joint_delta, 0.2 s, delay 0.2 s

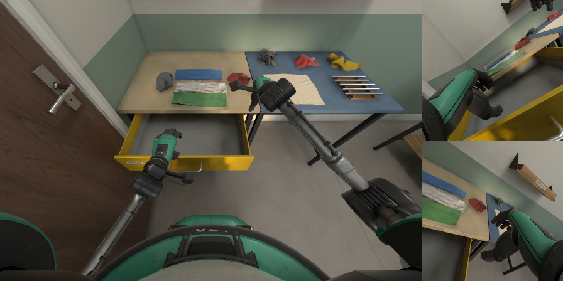R joints 33 34 -35 117 1 -79 59, 565 -164 929, 34 2 -94, 91 -26 32, 74, tips 15 2 124, 21 92 125, 4 92 126, -13 92 122, -27 91 108. L joints -23 21 -19 131 -30 -36 43, 416 132 824, 53 -7 -84, -84 4 -54, 52, tips 15 -13 124, 21 -81 125, 4 -81 125, -13 -82 121, -27 -84 110. Torso joints 257. Base. Head 0 50. Camera 123 0 1298, 55 0 -83, 0 -100 0

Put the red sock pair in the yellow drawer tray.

R549455530429545478506512t500494500i500506500m500506500r500506500l499506497 L703552472420648409439514t500507500i500494500m500494500r500494500l500496500 B500500500
